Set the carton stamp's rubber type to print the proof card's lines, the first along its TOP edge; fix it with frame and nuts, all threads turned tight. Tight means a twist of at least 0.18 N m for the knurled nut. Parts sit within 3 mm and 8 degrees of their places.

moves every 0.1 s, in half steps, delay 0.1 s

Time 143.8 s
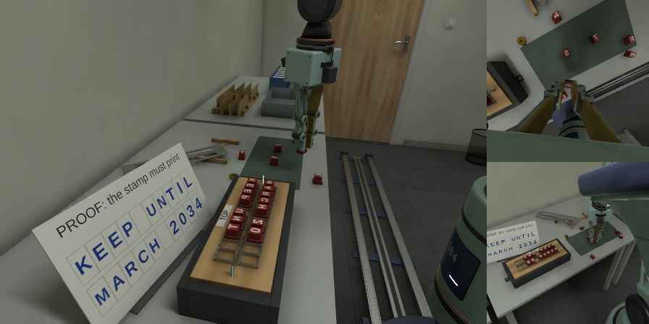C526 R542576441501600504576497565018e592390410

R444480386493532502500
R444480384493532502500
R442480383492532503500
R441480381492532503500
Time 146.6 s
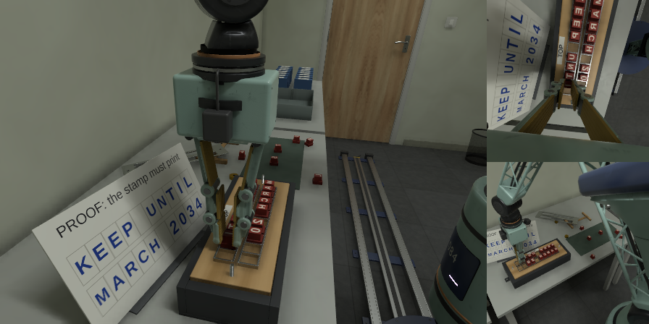C526 R495577347501600500598499478018e566399359

hold
hold
R500502500
hold
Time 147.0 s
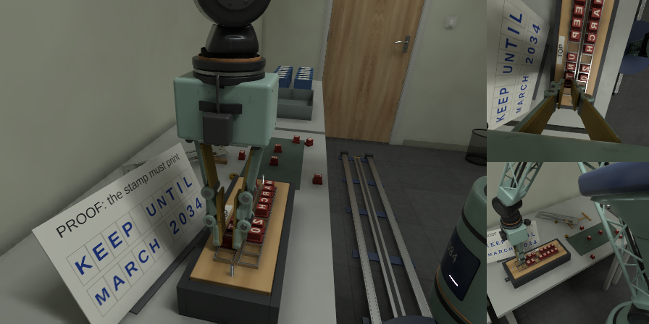C526 R496577347500600500598500478018e566399359

hold
R500500500500500500510
R500500500500500500506
hold
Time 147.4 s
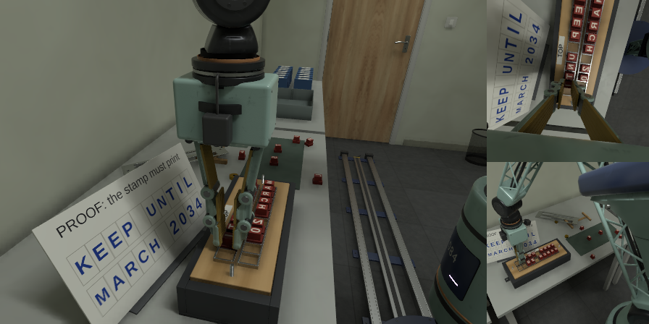C526 R496578347501600500598499478023e565399359

hold
hold
hold
R500486500
R503470503
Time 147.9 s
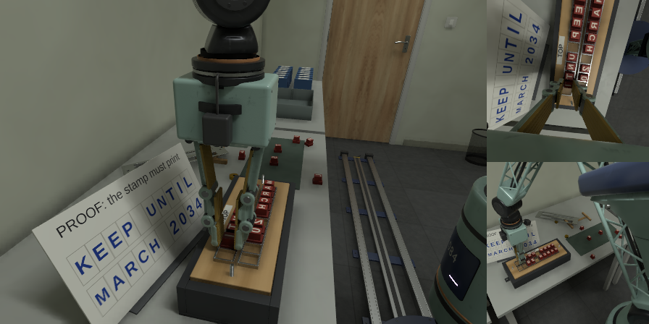C526 R496577347501600500598499478024e565399359

R511456526501494503500
R522456554501490503500
R539472588501486503500
R549496611502482501500
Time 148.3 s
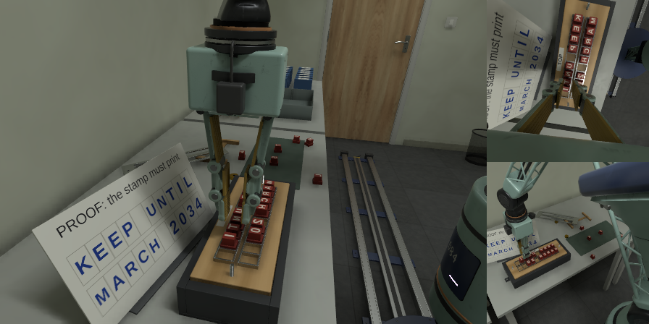C526 R499568354499600500599502483024e573394363

R552510621504480501500
R552510619506480502500
R554510620508480501500
R554508620508480501500
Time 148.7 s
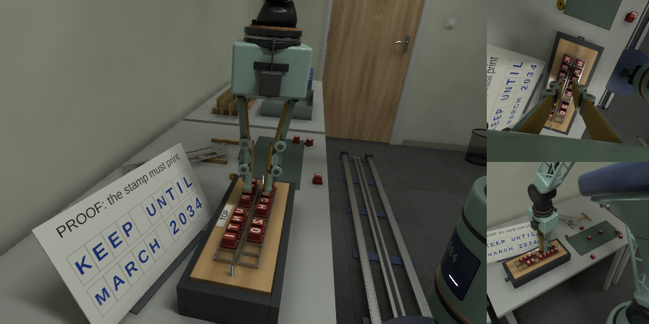C526 R510570380496600500600504498024e581390376

R554508620508480501500
R553510622508480501500
R553510622509480499500
R553510622511480500503
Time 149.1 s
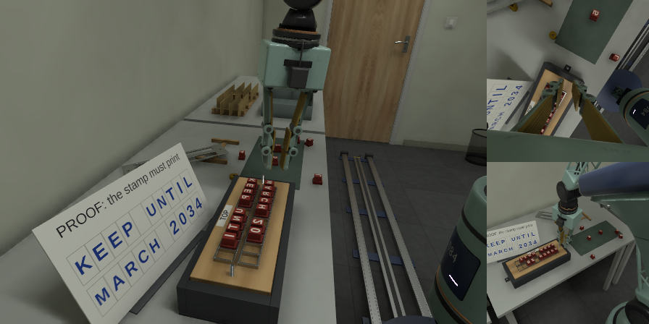C526 R522572406493600501599507514024e588388388

R552508619511480500503
R552508615511482500503
R551510617511482498500
R552510615511482498500
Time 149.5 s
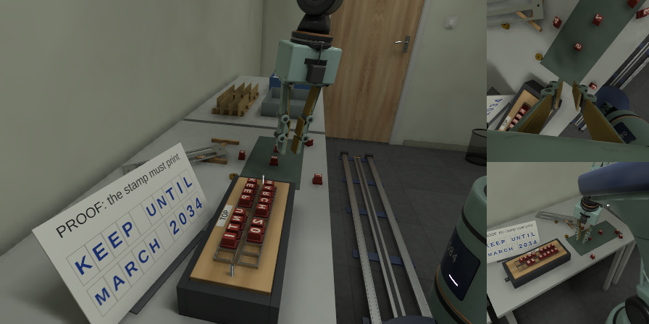C526 R533574431490599503595508529027e593387401

R551510617511482500500
R554508615509482499500
R552508619510482497500
R552510621511482498500
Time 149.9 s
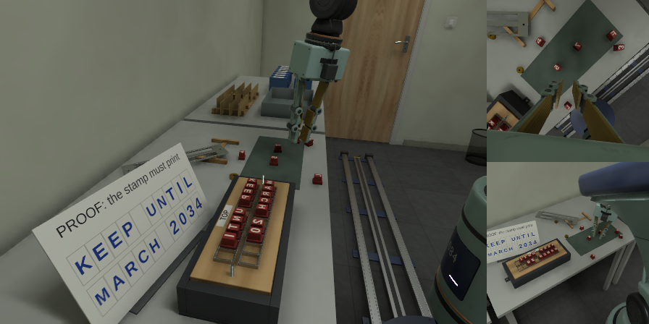C526 R544575456488599505590509543027e598388414

R553510622511480498500
R557512623511480498500
R553510617511482498500
R550510608511484498500
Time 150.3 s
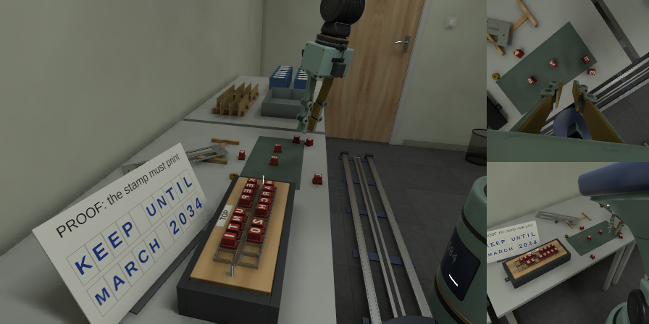C526 R555577482486599507582508556027e603391429

R539520586510488497500
R528536560508492497500
R515542534507496498500
R506534511
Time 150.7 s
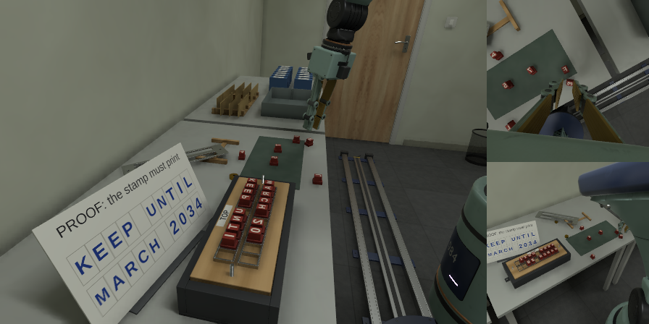C526 R562582498485598509577506564027e606395442

R503522499
R500512500
R499506502
R500502500
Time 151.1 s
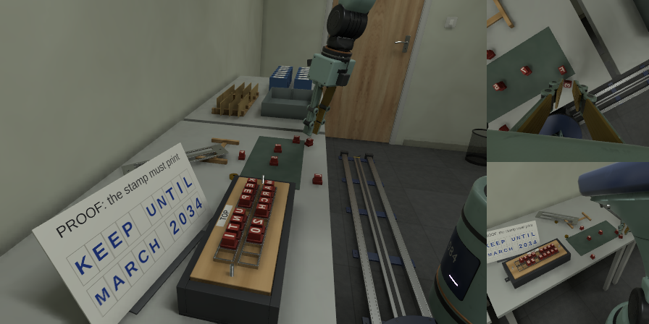C526 R562586499485598510577505564027e604398445

hold
hold
R501508498503500497500
R500516496504502495500
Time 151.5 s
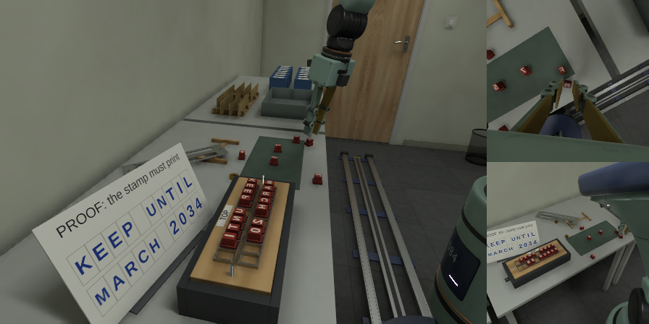C526 R562587499485598511577504564027e604398445

R495524496504502495500
R496530499503502497500
R497526501
R499516502503500499500
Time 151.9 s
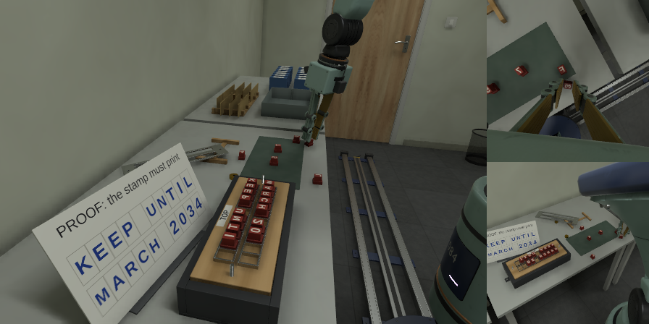C526 R562592498488598514578501563027e600401447

hold
hold
hold
R500500500500500500485
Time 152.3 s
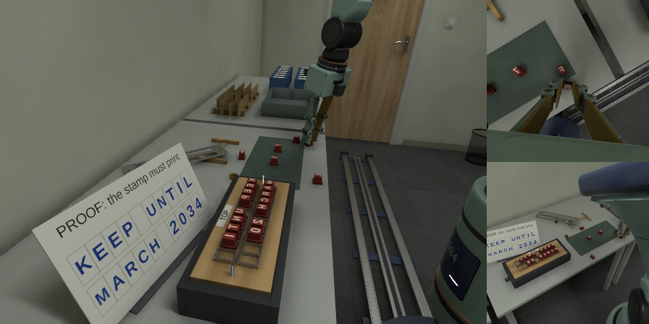C526 R562593499489598515578500563027e598402448

hold
hold
hold
hold
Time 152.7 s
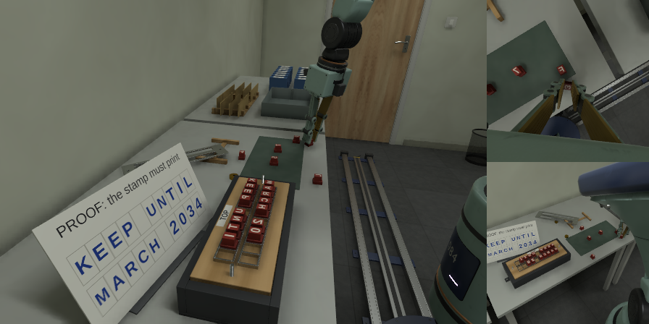C526 R562593499489598515578500563019e598402448

hold
hold
R500500500500500500490
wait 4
R498488495500498500500
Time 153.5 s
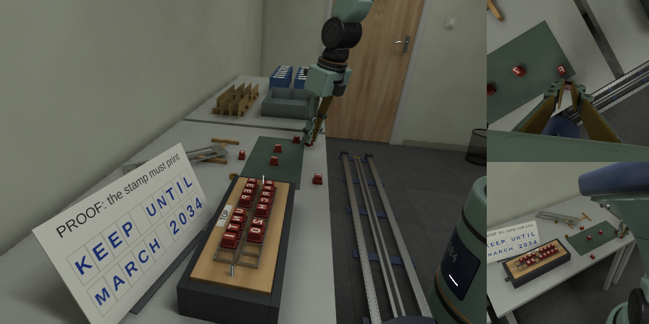C526 R562593499489598515578500563018e598402448

R493476484501494498500
R482472452500480496500
R469478419500466494500
R462478395501458492500
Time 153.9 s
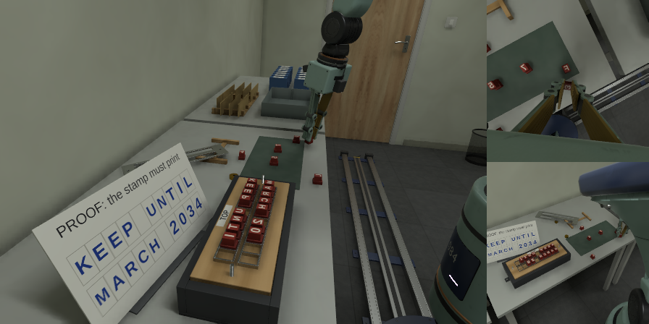C526 R560590494489598514573498568018e599399443

R458476383501452492500
R456476376497450490500
R454478375497450492500
R456480376494450493500
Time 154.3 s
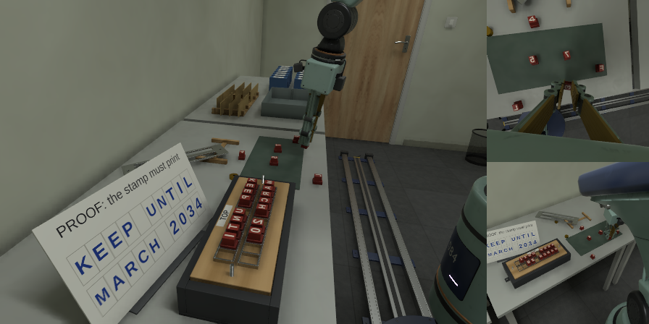C526 R551584470491599514545491589018e594393425

R456478376494452493500
R456478376494452493500
R456478376494450493500
R456478376492450493500
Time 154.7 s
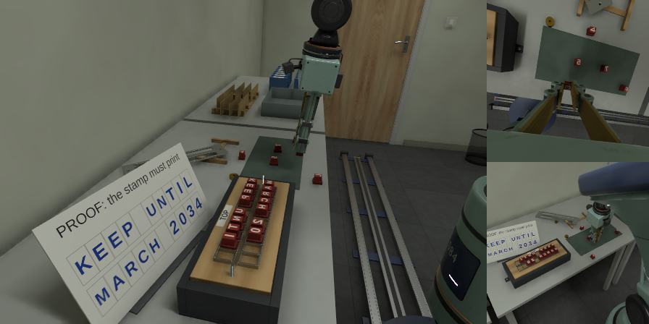C526 R541579444493599512509488599018e592389408

R456478376491450495500
R456478376491448495500
R456478376491448495500
R454478375491450495500
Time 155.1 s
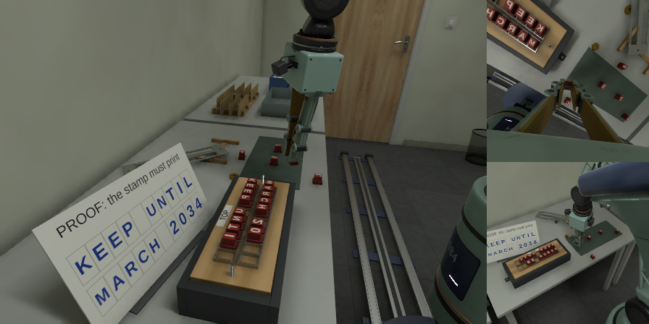C526 R532573417495599510471489595018e591387392

R456478376490450494500
R456476376489450496500
R454478377489450496500
R454476377491448496500
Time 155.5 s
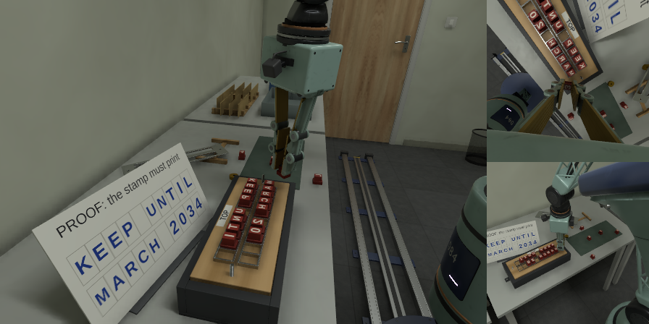C526 R522568391497600507437492578018e590386379

R454478377491448496500
R456476376489450496500
R455480377488450498500
R458496387490454498500
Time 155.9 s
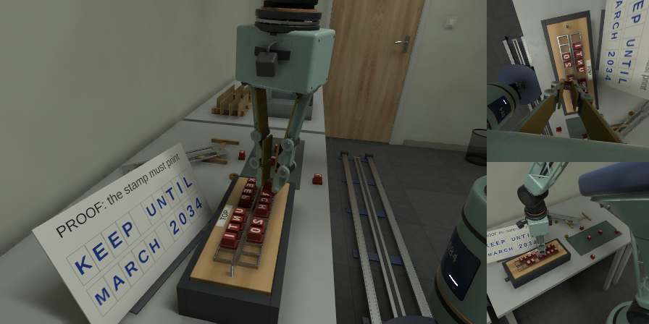C526 R512563364498600505413496548018e588387368

R463518406490462498500
R478544442492478499500
R492558477493492502500
R500550496
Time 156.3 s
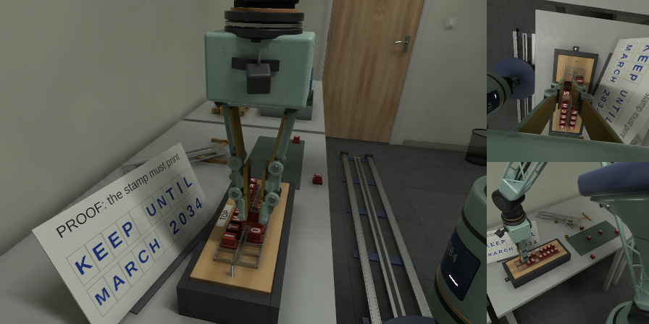C526 R505566345501600502403500523018e579392359

R500532500
R500518500497500501500
R499510502
R499504502
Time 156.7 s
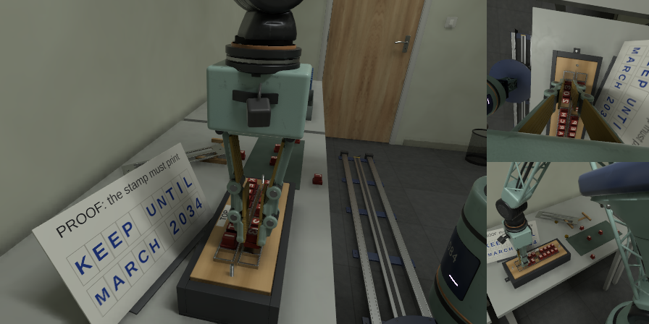C526 R505574344499600499403499522018e574394359

hold
hold
hold
R500502500
R501504498
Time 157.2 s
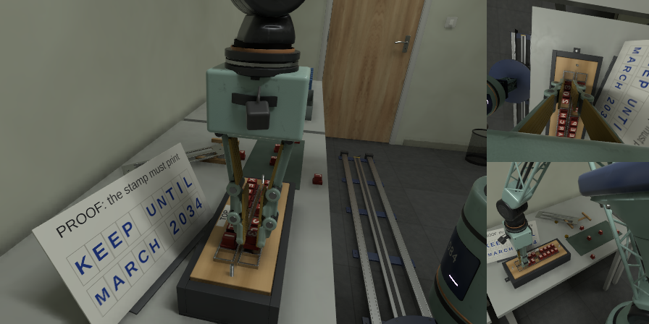C526 R505575344499600499402500522018e573395359

R501506498
R500506500
R499510502
R500510500
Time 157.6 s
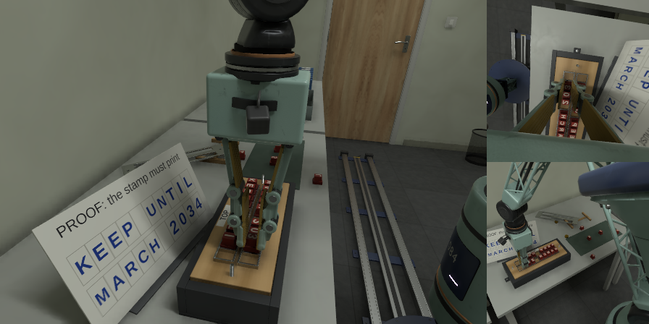C526 R505576344499600499402500522018e573395359

R500508500
R500504500
hold
hold
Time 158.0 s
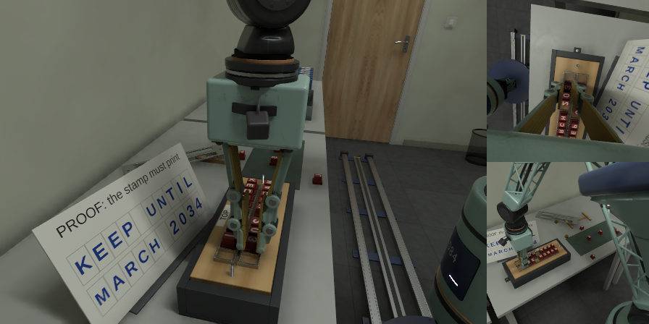C526 R505577344499600499402500522018e571396359

R500502500500500500510
R500502500500500500506
hold
hold
hold
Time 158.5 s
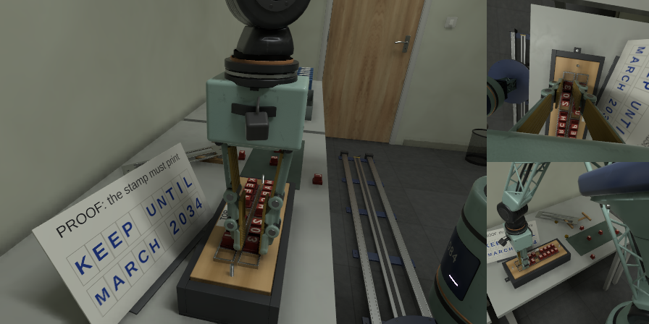C526 R505578344500600499402500522024e571396358

hold
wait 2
R500482500
R502466505500504500500
R515456527500528500500
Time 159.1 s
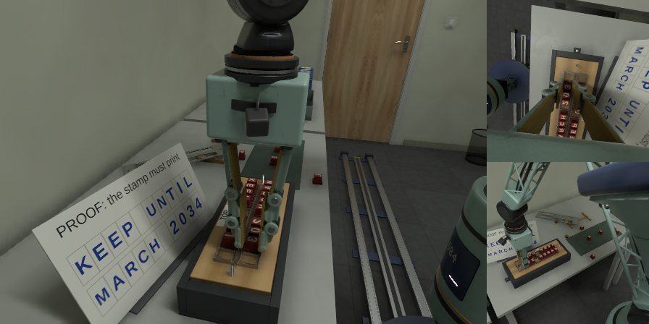C526 R505575344499600499403500522024e572395359

R529462552501554498500
R542480574501576498500
R547502589501590498500
R552514598501598498500
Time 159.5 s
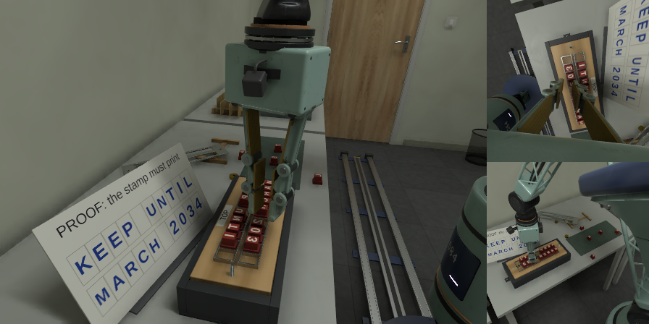C526 R512569357499600499422500563024e581390365

R558514600501600498500
R558514600503600497500
R555514601504600495503
R556514599504602495503
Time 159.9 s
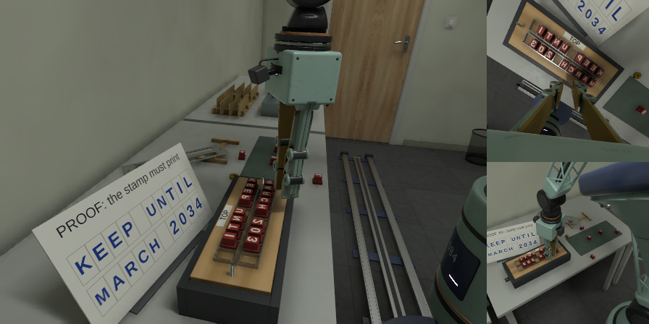C526 R524572379499600498486502599024e586387376

R555514601506602496500
R558514600506602496500
R557514602506602496500
R555514601506600496500
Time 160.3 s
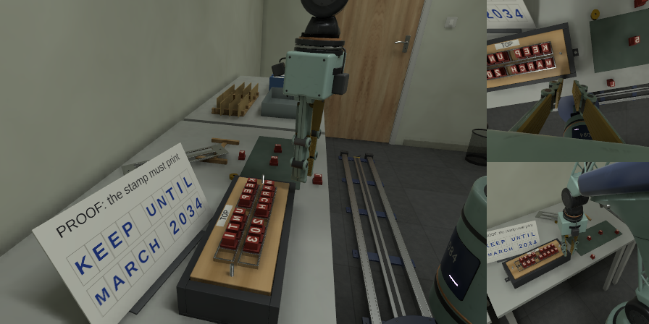C526 R536575400499600497560503580027e590386388

R556514599506600496500
R554514598506598496500
R554514594506594496500
R543524577506576496500
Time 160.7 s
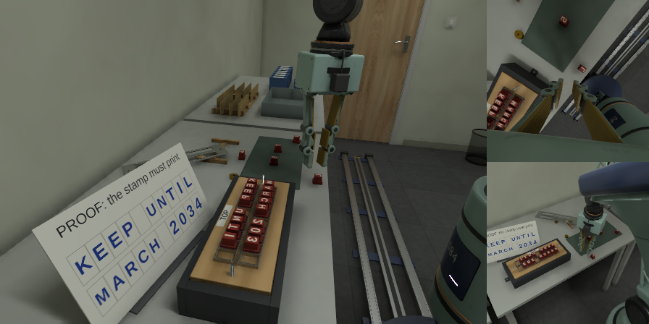C526 R547578422498600497598502518027e594387400

R531536553506554496500
R515538527506528496500
R507532509506510496500
R500522500
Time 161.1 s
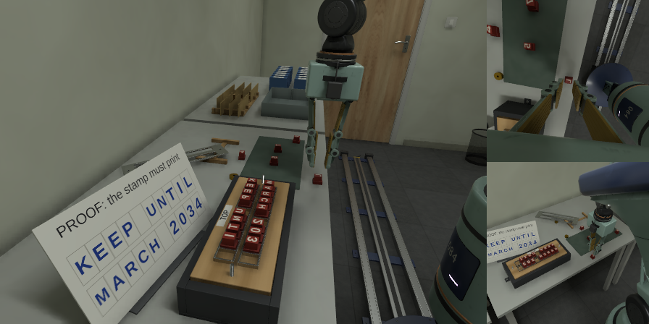C526 R553585432499600498599501483027e591390410

R498512499
R500504500
hold
hold
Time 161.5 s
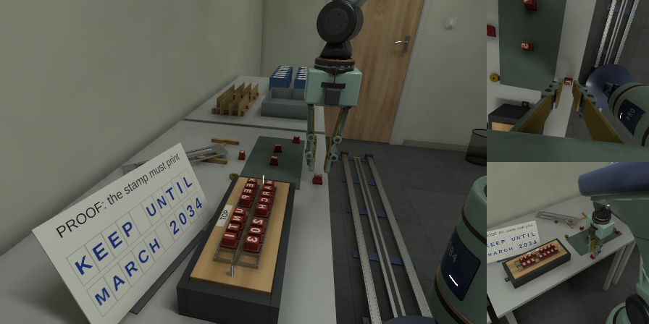C526 R553587431500600500599500483027e588391411

hold
R500516500
R503532499
R501534498
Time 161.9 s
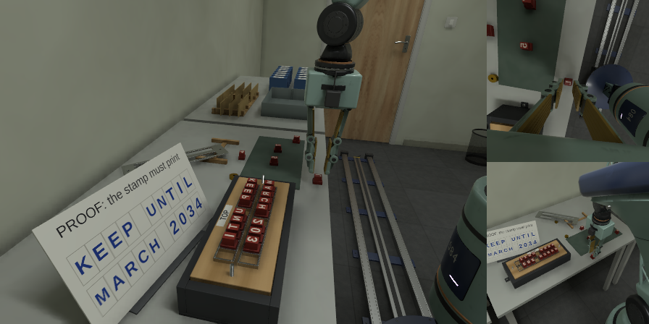C526 R553589431500600500599500483027e586392412

R503524499
R500512500
R500504500
hold
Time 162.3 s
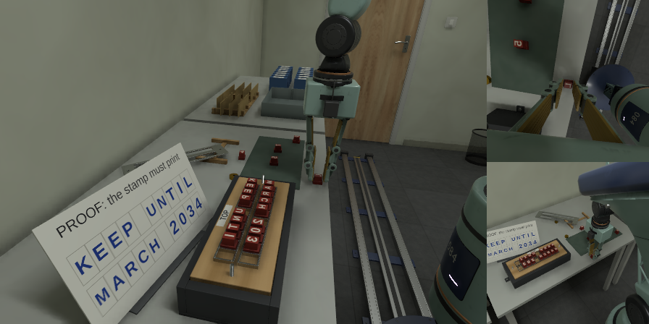C526 R553594431500600500599500483027e581396415

R500500500500500500485
hold
hold
hold
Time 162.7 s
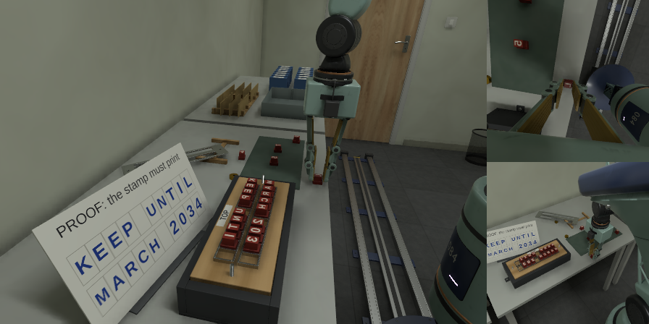C526 R553594431500600500599500483020e581396415

hold
hold
hold
R500500500500500500490
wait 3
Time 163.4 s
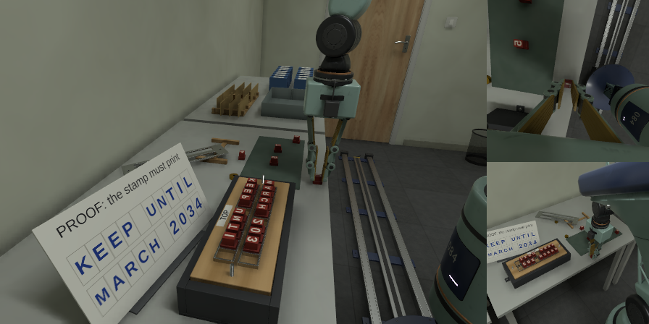C526 R553594431500600500599500483018e581396415

hold
R500484500
R499462497
R491432486
R478418468
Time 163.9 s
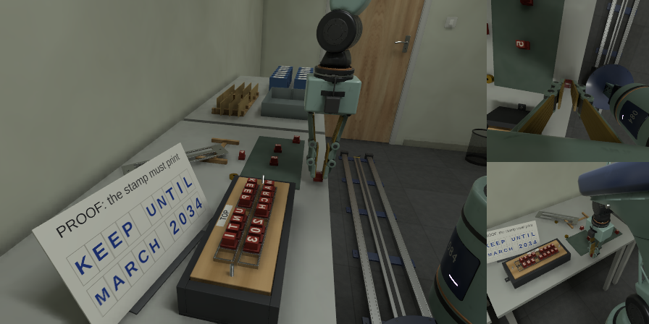C526 R553590431500600500599500483018e585393412

R461432440
R445462416498502499500
R435478404
R434478399
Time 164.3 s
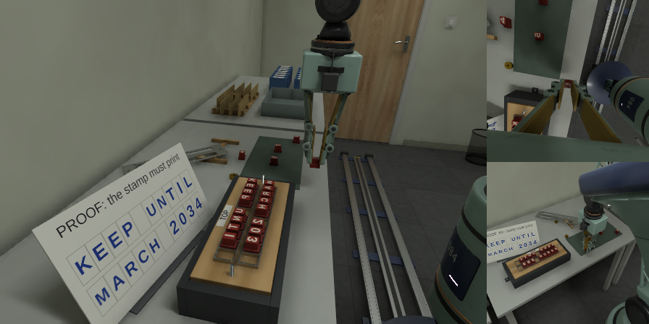C526 R546576419501600502598500482018e594386397

R433478397492502503500
R433480392
R428478388493502502500
R425478385
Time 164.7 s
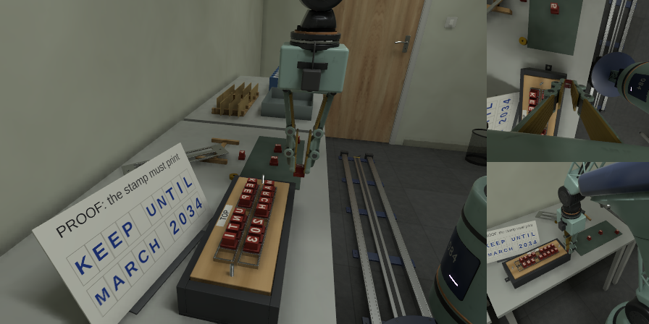C526 R531571398501600503598500481018e591386385

R425478383493502502500
R424478382
R424478382492502503500
R424476382493502502500
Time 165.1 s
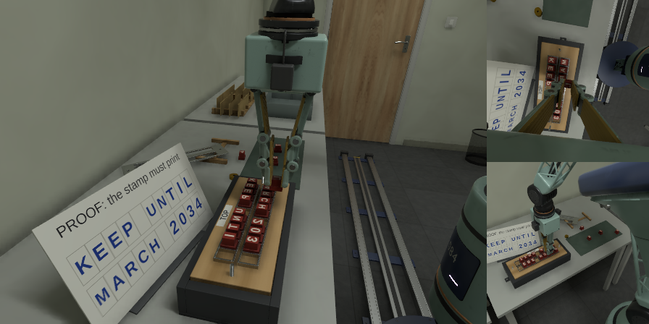C526 R515566373501600503598499479018e586388373

R427480386493502502500
R429492391
R438512405495502502500
R461542440
